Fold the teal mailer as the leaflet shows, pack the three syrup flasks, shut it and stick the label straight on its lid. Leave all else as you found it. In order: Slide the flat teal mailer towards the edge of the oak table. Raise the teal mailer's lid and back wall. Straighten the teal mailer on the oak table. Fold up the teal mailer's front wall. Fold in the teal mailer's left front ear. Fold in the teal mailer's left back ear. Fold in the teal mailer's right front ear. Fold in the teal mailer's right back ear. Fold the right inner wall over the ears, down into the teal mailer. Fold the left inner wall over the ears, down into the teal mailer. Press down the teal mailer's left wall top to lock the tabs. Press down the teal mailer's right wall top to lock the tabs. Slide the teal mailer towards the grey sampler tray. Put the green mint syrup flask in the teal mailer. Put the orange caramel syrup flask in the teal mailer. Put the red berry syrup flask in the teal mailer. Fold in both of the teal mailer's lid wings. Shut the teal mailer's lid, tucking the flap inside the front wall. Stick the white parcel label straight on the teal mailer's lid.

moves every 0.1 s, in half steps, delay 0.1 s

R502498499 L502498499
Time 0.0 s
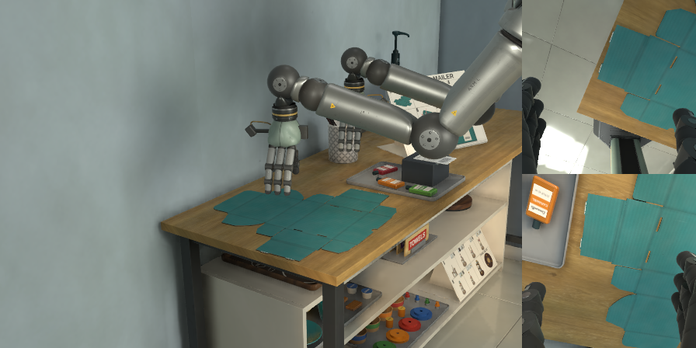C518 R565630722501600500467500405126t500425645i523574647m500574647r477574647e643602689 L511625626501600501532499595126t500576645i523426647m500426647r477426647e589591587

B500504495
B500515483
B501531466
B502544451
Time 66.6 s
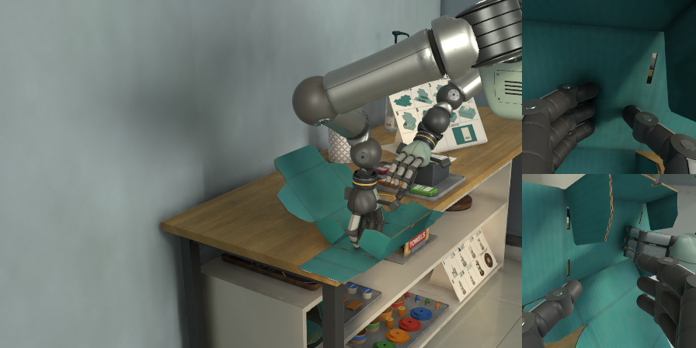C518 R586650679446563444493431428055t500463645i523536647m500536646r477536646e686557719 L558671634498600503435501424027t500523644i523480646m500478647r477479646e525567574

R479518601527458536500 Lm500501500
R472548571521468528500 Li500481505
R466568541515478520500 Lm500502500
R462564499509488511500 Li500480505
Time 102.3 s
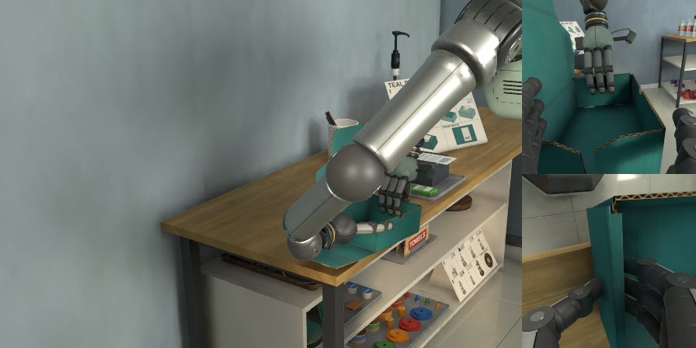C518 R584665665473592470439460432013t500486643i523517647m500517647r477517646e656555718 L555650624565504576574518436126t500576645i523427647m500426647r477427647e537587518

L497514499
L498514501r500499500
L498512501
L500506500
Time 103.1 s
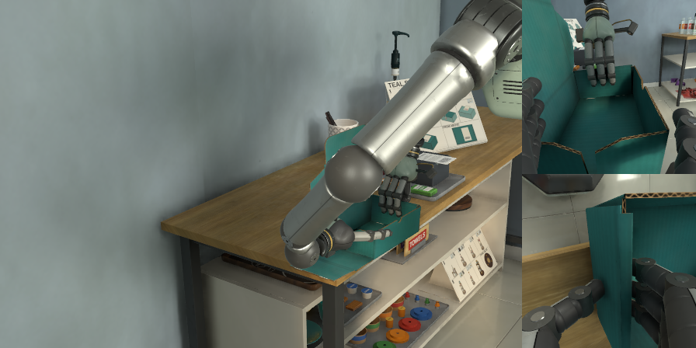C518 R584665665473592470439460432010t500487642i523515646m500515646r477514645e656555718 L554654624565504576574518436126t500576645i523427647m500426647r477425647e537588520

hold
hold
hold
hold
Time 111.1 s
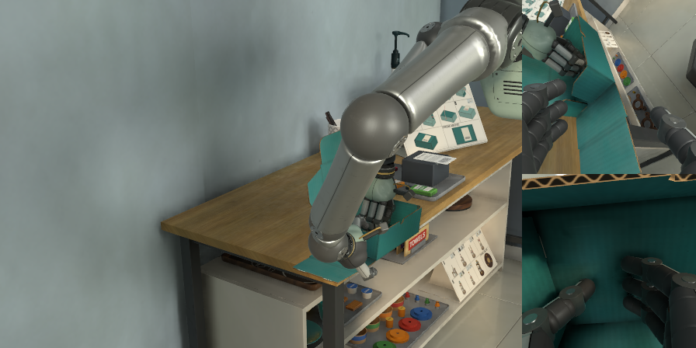C518 R571671653496600504434500425027t500477645i523520645m500521646r477521646e615557695 L552659585537545581519582446084t500552645i523450647m500450647r477449647e542559486

Ri500502501 L510586449534506542500
Rt500504499i500501501m500499500r500498500 L510590449531506536500
Rt500505499i500500501m500498500 L510554469519502522500
Rt500506499 L505516491506500508500
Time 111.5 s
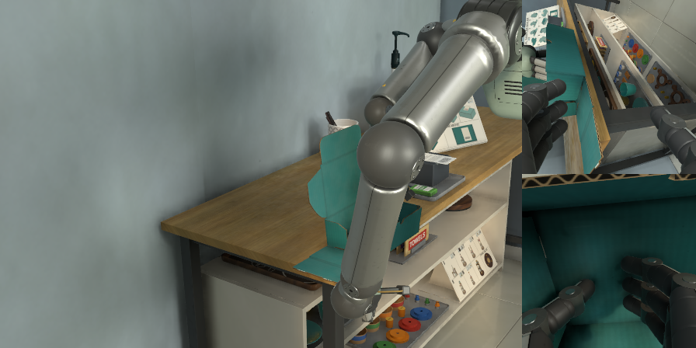C518 R571671653497600503434500425027t500477644i523520645m500521646r477520646e615557695 L554677573529535589491594466084t500552645i523450647m500450647r477449647e548574488

Ri500499501m500498500r500498500
hold
hold
hold
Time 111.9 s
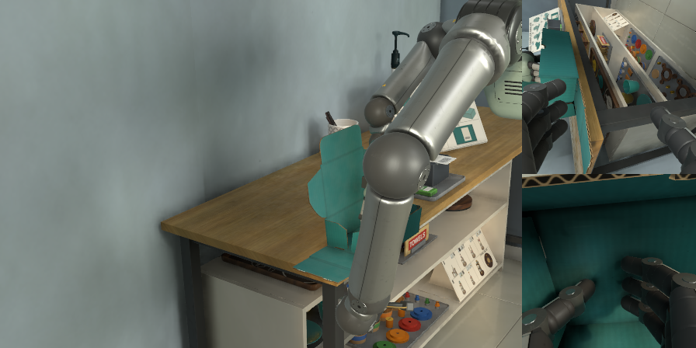C518 R571671653497600503434500425026t500477644i523520645m500520646r477518646e615557695 L554677573528534590489594467084t500552645i523450647m500450647r477449647e548574488

Rt500505499i500500501
Rr500501500 L499496503
Rt500504499
Rm500499500
hold
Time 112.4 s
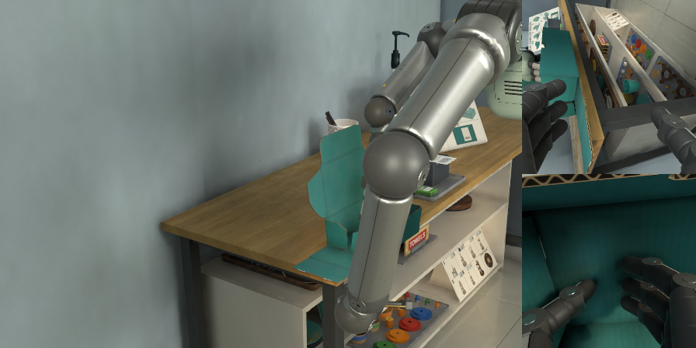C518 R571671653496600503434500425025t500477644i523520645m500520646r477519646e615557695 L554677574528534590489594467084t500552645i523450647m500450647r477449647e548574488

hold
Rt500505500i500500501 L496538506502498499500t500497500i500503500m500503500r500504500
Rt500505499r500499499 L489574514504496498500t500493500i500507500m500507500r500507500
L483574521505496498500t500490500i500510500m500510500r500510500
L475552522504496500500t500490500i500511500m500511500r500511500
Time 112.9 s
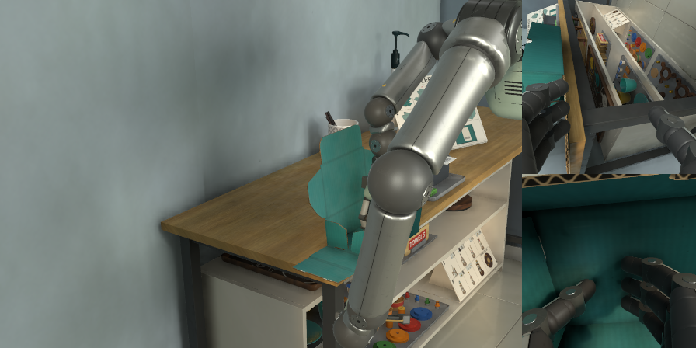C518 R571672653496600503434500425024t500478644i523520645m500520646r477518646e615557695 L551689576527531591491595470073t500547645i523455647m500456647r477455647e552586495

L470528526t500492500i500505500m500505500r500505500
L465508531t500494500i500505500m500505500r500505500
L462496532t500502500i500504500m500504500r500504500
L465488529t500495499i500508499m500508499r500508499
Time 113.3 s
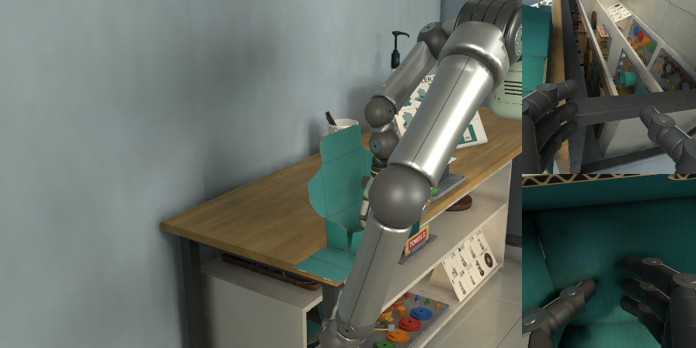C518 R571672653496600503434500425023t500478644i523520645m500519646r477518645e615557695 L544692582526531592491595471060t500540645i523462647m500463647r477462647e552591501

L477466517t500497500i500502500m500502500r500502500
L492444501t500494499i500502500m500502500r500502500e474452470
L500432496498502501500t500499500i500498500m500498500r500498500
L502430499496506500500m500498500r500498500
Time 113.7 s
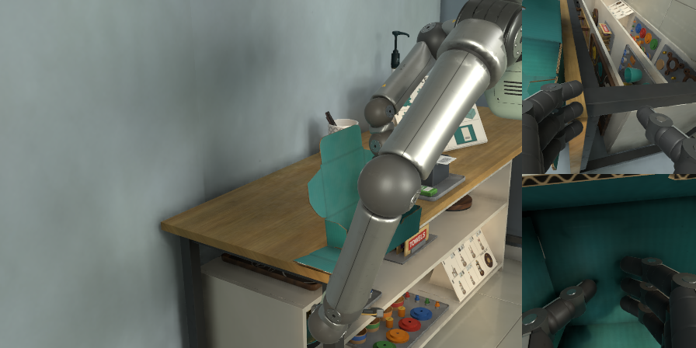C518 R571672652496600503434500425023t500479644i523520645m500519646r477518645e615557695 L540682584526532591491595470053t500537645i523466646m500466646r477466646e546582497

L501432508494512501500
L503432512493518503500r500497500
L505440515493526503500
L504446518493530503500r500497501
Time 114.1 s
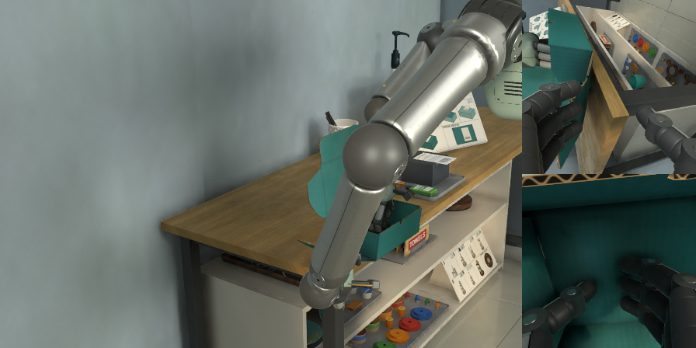C518 R571672652496600503434499425023t500479644i523520645m500519646r477518645e615557695 L541666586539538584484593466055t500537645i523464646m500464646r477465646e539569493

L502454519495534502500
L500462520495538502500
L497466528495538502500
L494466536495534504500
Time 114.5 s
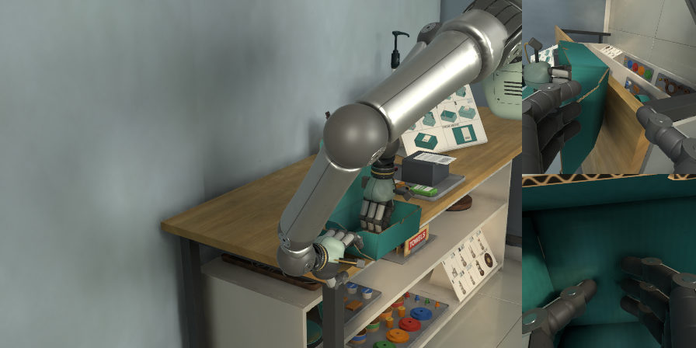C518 R571672652496600503434499425023t500479643i523520645m500519646r477518645e615557695 L541659590557541571474591468055t500537645i523464646m500464646r477464647e532564499

L490468542495526504500
L487470550495518502500
L486474557495510504500r500499500
L489478559497502503500
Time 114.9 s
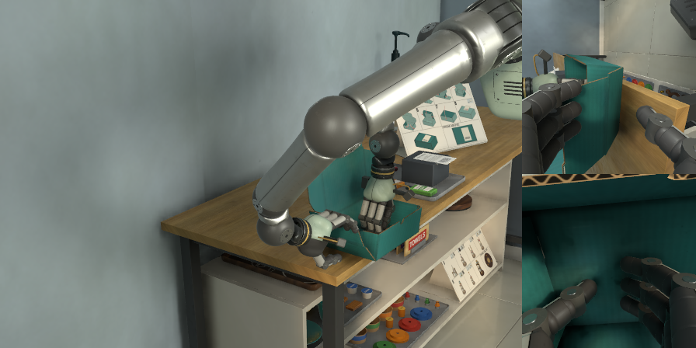C518 R571672652496600503434499425023t500479643i523520645m500519646r477518645e615557695 L538653599564546561467589469055t500537645i523464646m500464646r477464647e526563509

L499482557498496501500
L509488555498494501500
L518494555499494503500e497508517
L525496552499492503500e498508514
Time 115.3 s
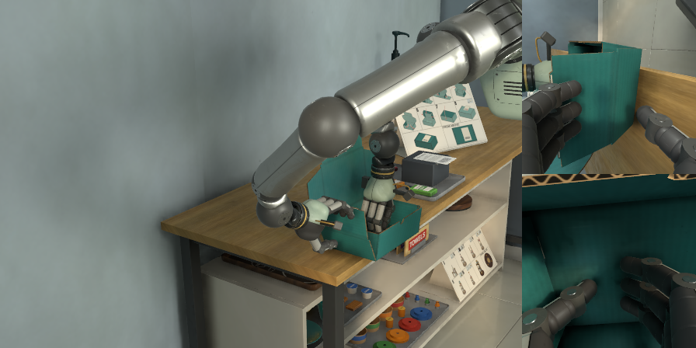C518 R571672652496600503434499425023t500479643i523520645m500519646r477518645e615557695 L540650612562547563467588467055t500537645i523464646m500464646r477464647e525565513

L530494548493492505500r500499499
L534494546487492510500
L535498544481492517500
L534502542475494522500
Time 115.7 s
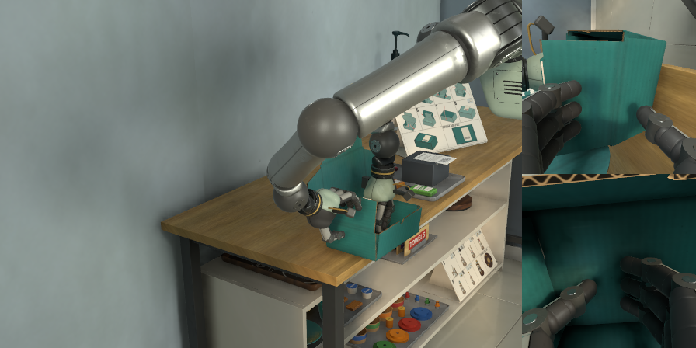C518 R571672652496600503434499425023t500479643i523520645m500519646r477518645e615557695 L546650622554557562463582457055t500537645i523464646m500465646r477464646e525565515

L531512536472498526500
L528520534472500526500r500501501
L521528523473500523500i500499501
L515528515476500519500
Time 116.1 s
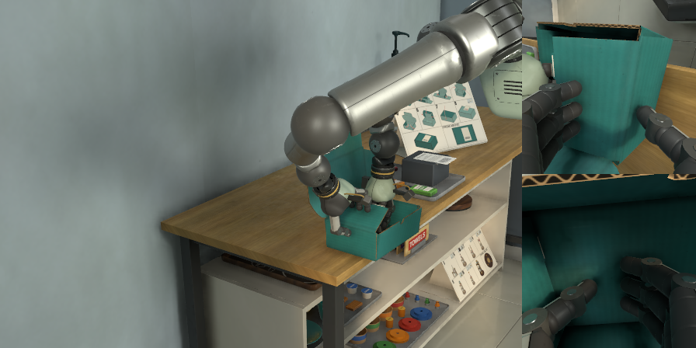C518 R571672652496600503434499425022t500479643i523520645m500519646r477518645e615557695 L551654628542577549450564442055t500537645i523464646m500465646r477464647e522567524

Rt500502500r500501500 L506518504482502514500m500499501
L498506495489502509500
L493500488492500508500t500499500
L493498488492500508500m500501500
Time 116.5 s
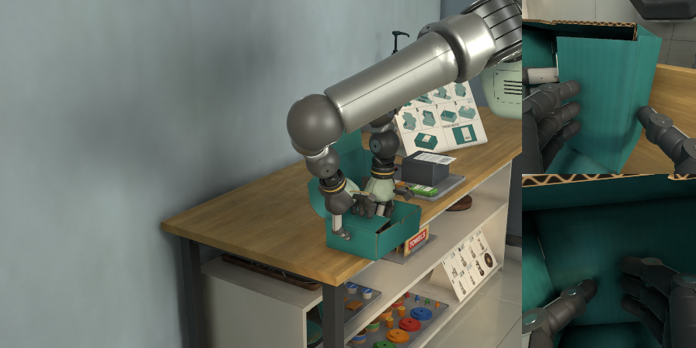C518 R571672652496600503434499425022t500479643i523520645m500519646r477519645e615557695 L551656627535584541445554436057t500538645i523463647m500463647r477463647e521566528

hold
Rt500503500 L499500498i500502499m500502499r500501499
hold
Lr500501499
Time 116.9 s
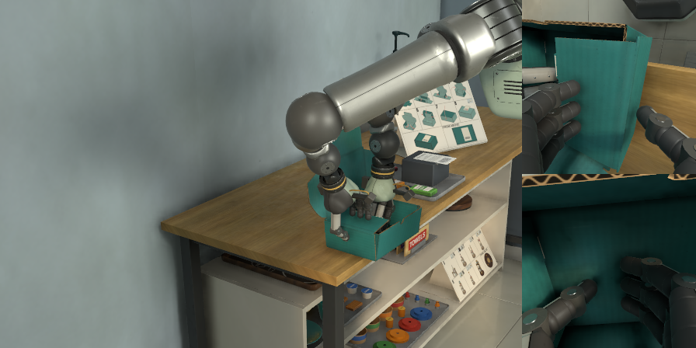C518 R571672653496600503434499425022t500479643i523520645m500519646r477519645e615557695 L550656626534586539444552435055t500537645i523464647m500464646r477464646e521566529

hold
Lr500500501
L503500503498500501500t500497500i500503500m500503500r500502501
Rt500502500 L508498508495500504500t500495500i500505500m500505500r500504500
L510500513489500509500r500505500
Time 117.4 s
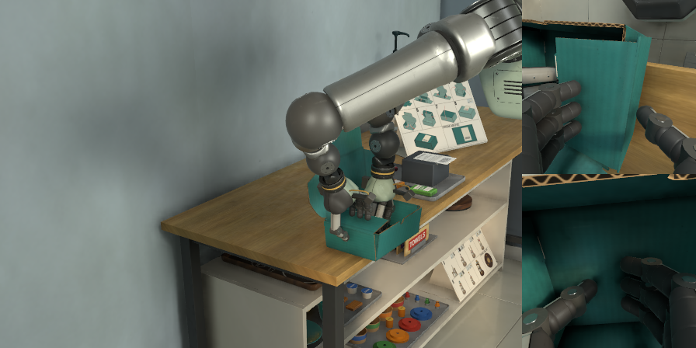C518 R571672652496600503434500425022t500479644i523520645m500519646r477519645e615557695 L550656626533586539444551435053t500536645i523465646m500465646r477465647e521566530

L510506513482500514500t500495500i500505500m500505500r500505500
L509512509476500519500t500499500i500505500m500505500r500505500e491498569
L504514505475500522500r500505500e493496578
L502514504478500519500i500499500m500499500r500501500
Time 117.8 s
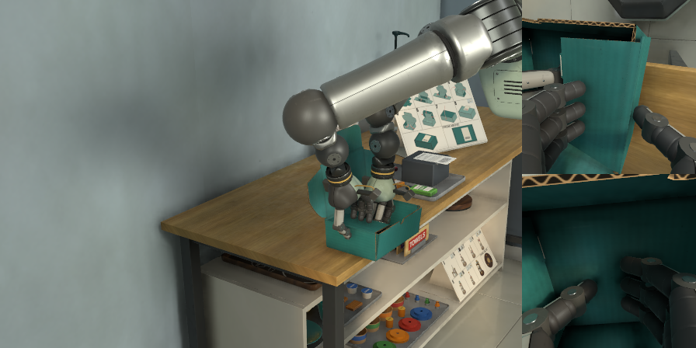C518 R571672652496600503434500425022t500479644i523520645m500519646r477519645e615557695 L552658628523594526439535429046t500533645i523470646m500470646r477469647e519565543

L501510502486500513500t500494499i500502500m500502500r500502500
L500506500492500508500i500501500
hold
Lt500495499i500503499m500503499r500503499
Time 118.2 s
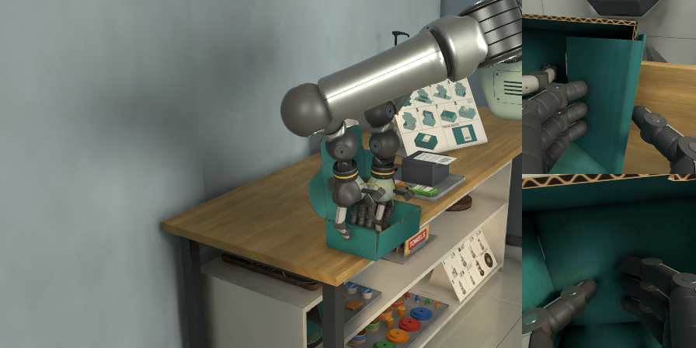C518 R571672653496600503434499425022t500479644i523520645m500519646r477519645e615557695 L552660628515597518436523426042t500530645i523470646m500470647r477470647e519566549

Li500504499m500504499r500504499
hold
L503500501498500501500i500503500
L502506499493500505500m500503500
